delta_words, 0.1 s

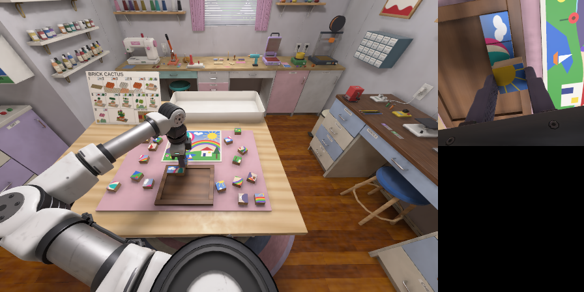R -150 493 407, -1 100 0, -8 0 100, 35. Base. Camera 580, 0 71 71, 100 0 0

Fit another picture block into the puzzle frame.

R right 61 down 5 near 8 cw 3 tipright 1 close 5 B500500500
